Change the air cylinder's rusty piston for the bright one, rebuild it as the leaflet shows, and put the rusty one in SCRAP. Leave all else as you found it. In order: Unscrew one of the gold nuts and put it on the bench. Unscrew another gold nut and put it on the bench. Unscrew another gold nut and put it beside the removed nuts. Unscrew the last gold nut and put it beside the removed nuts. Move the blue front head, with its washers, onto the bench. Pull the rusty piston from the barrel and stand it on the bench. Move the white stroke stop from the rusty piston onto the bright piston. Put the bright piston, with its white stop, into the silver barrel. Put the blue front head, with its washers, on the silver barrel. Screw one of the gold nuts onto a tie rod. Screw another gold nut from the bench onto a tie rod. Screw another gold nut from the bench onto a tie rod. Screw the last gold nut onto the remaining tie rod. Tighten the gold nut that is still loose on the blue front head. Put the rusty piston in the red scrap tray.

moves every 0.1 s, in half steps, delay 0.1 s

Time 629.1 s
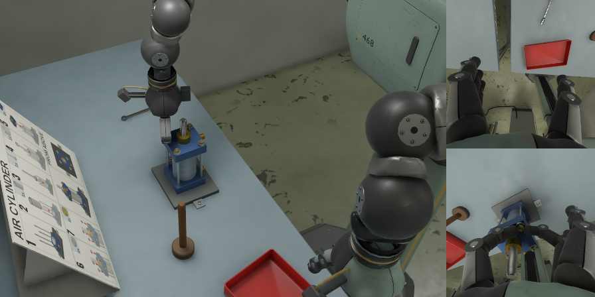C547 R473712463500600500480500598008t500486629i523580644m500512631r477586642e492608528 L548666333500600501452500588126t500576645i523426647m500426647r477426647e618584357

Ri500512493r500509494
Ri500514492r500510493
Ri500513491
Rt500501500i500512490m500498500r500510492
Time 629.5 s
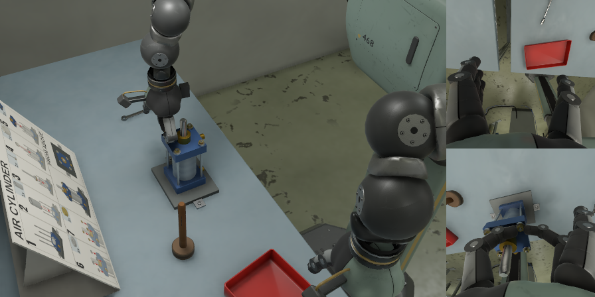C547 R473712463500600500465500594008t500487629i523593637m500512631r477594636e491609528 L548666333500600501452500588126t500576645i523426647m500426647r477426647e618584357

Rt500505500m500495500
Rm500495500
Rt500499500m500499499
R502500502t500501498i500501500m500495496r500501499
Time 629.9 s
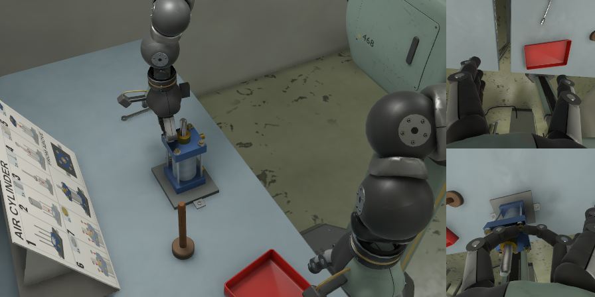C547 R473712463500600500466500594004t500489629i523602629m500511632r477601631e491609528 L548666333500600501452500588126t500576645i523426647m500426647r477426647e618584357

Rt500502498i500499502m500494496r500499501
R502500500498506500500i500496503r500497502
R502500500500540500500i500494505r500497502
R502500500500578500500i500495504r500498502
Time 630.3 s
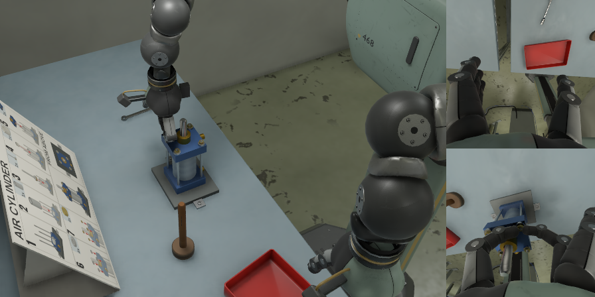C547 R473712463500600500471500596004t500488629i523600632m500510630r477598633e491609529 L548666333500600501452500588126t500576645i523426647m500426647r477426647e618584357

R502500502500596500500t500504498i500494504m500493497r500494504
R502500502500598500500i500494505r500494505
R502500500500598500500t500505497i500493505m500492496r500494504
R502500500500598500500i500493504m500491495r500495503
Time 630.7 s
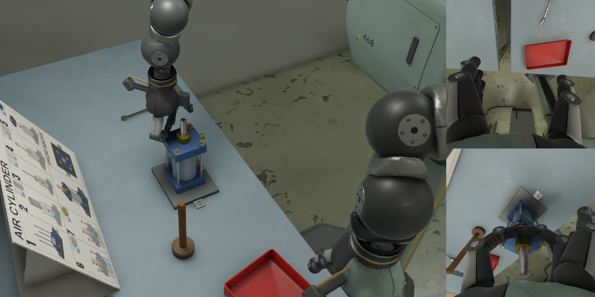C547 R473712463500600500540500591004t500488629i523594636m500510630r477593637e490613531 L548666333500600501452500588126t500576645i523426647m500426647r477426647e618584357

R502500500500596500500t500506497i500496503m500490495r500497502e497510495
R502500502500590498500i500495503m500489494r500495503e502492490
R502500502500556500500t500507496i500494503r500494503
R502500502500518500500i500496502m500488493r500495503
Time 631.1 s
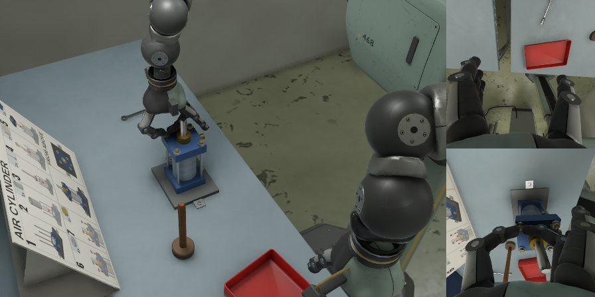C547 R473712463500600499589500546004t500488629i523587641m500510631r477588640e490615531 L548666333500600501452500588126t500576645i523426647m500426647r477426647e618584357

Ri500496502r500495503
R502500502500500500500i500495502r500495503
hold
hold
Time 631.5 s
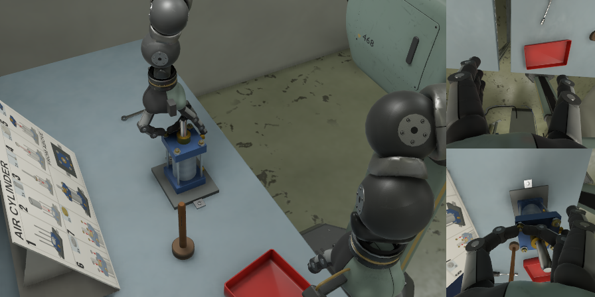C547 R473712463500600499591500542004t500488629i523580644m500510631r477583643e490615531 L548666333500600501452500588126t500576645i523426647m500426647r477426647e618584357

R502500500500498500500t500505497m500491495r500499501
R502500500500488500500t500502499i500501500m500497499r500499500
R502500500500452502500t500499500m500501500r500500499
R502500500500412502500r500500499
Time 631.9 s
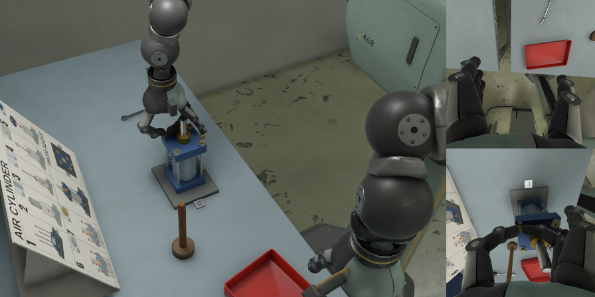C547 R473712463500600500587500550004t500488629i523579644m500510631r477582644e490615531 L548666333500600500452500588126t500576645i523426647m500426647r477426647e618584357

R502500500500394502500t500498500r500501500e507478487
R500500502500390502500m500501500r500501500
R500498502500392500500
R502498502500392500500
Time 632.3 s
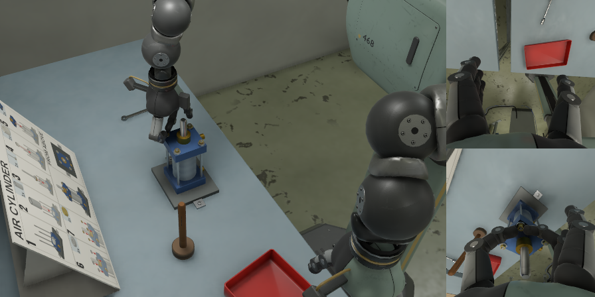C547 R473712463500600500525500597007t500487629i523580644m500512631r477583643e491610529 L548666333500600501452500588126t500576645i523426647m500426647r477426647e618584357

R502498502498392502500e501496496
R502498502498398500500i500504498r500504498
R502500502500436500500i500506497
Ri500505497r500504498
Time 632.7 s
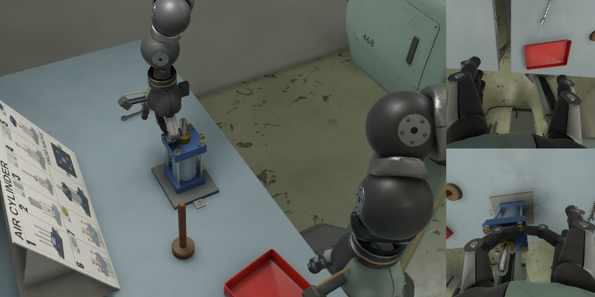C547 R473712463500600499451501587008t500486629i523582643m500512631r477584642e492608529 L548666333500600500452500588126t500576645i523426647m500426647r477426647e618584357

Ri500508495r500507496
R502498502r500506496
Rt500501500i500517488r500514489
Rt500505500i500514490
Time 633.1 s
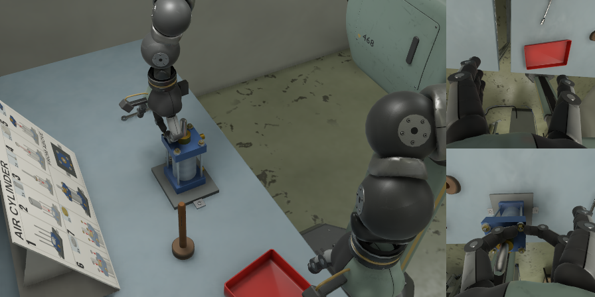C547 R473712463500600500448500586008t500486628i523590638m500512631r477592638e492608528 L548666333500600501452500588126t500576645i523426647m500426647r477426647e618584357

hold
Rt500502500
Rt500501499m500495498r500503497
Rt500501498i500498502m500494497r500500499
R502500502500508500500t500502498i500496503m500494497r500499501
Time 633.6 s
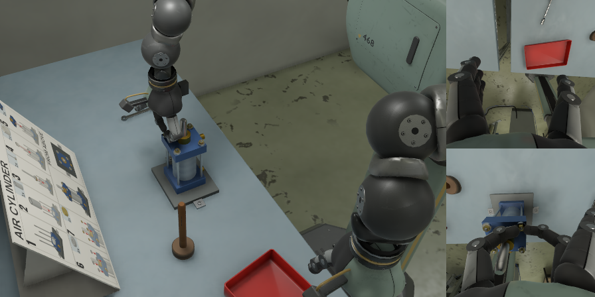C547 R473712463500600500448500586006t500489629i523602629m500512631r477600632e492608528 L548666333500600501452500588126t500576645i523426647m500426647r477426647e618584357

R502500502500546500500i500496504r500499500
R502498502500586500500t500503498i500497503m500494497r500499500
R502498502500604500500t500504498i500494504m500493497r500499501
R502500502500610500500i500496503r500493505
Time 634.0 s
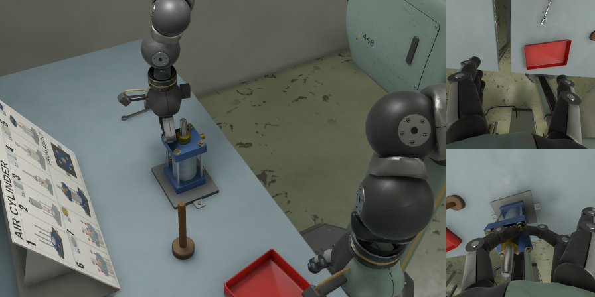C547 R473712463500600500480500598005t500488628i523599633m500511630r477596634e491610529 L548666333500600501452500588126t500576645i523426647m500426647r477426647e618584357

R502500502500610500500t500505497i500497502m500492496r500493505
R502500500500610498500i500501499r500495503e494522499
R502500500500610498500t500506497i500501499m500491496r500495503
R502500500500602500500i500501499m500490495r500494503e498506498
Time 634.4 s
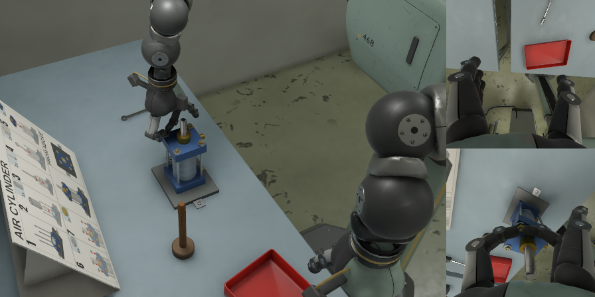C547 R473712463500600500560500580004t500489628i523590639m500511630r477590639e490615531 L548666333500600501452500588126t500576645i523426647m500426647r477426647e618584357

R502500500500562500500t500507496m500489494r500493504
R502500500500522500500i500502499r500493504
Rr500494503
hold
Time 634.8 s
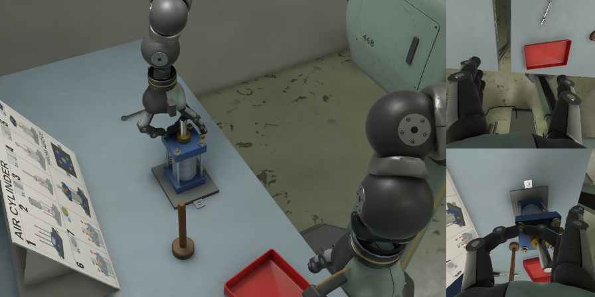C547 R473712463500600500591500542004t500489629i523587641m500511630r477583643e489616531 L548666333500600500452500588126t500576645i523426647m500426647r477426647e618584357

Rt500505497i500501499m500491496
R502500502500496500500t500502499i500499500m500497499r500501500
R502500502500488500500t500499500i500499501m500501500
R502500502500450502500
